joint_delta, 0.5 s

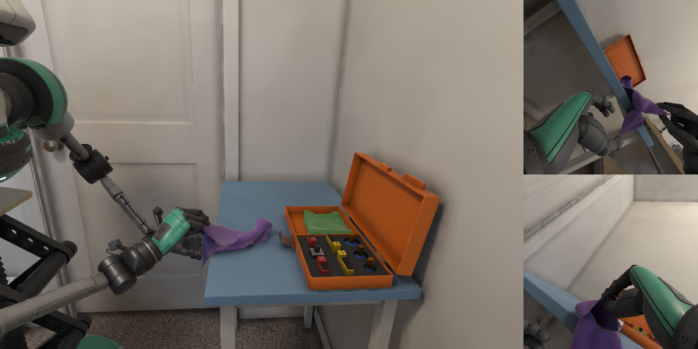R joints 28 33 -59 97 -119 -31 151, 522 31 822, 74 58 -34, 27 20 94, 0, tips 15 37 126, 24 49 125, 8 49 127, -10 43 56, -22 42 51. L joints 22 36 -58 70 36 47 99, 492 100 703, 27 -94 18, -96 -28 0, 47, tips 15 -17 124, 24 -78 125, 6 -78 125, -10 -40 66, -21 -39 59. Torso joints 202. Base. Camera 581 -645 1175, 12 94 -31, 99 -12 3

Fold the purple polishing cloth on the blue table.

R500500500500500500500501t501515495i498495498m498493496r500500500l500500500 L520450500478497473483499t500500500i500501501m500501501r500500500l500499500 B500500500
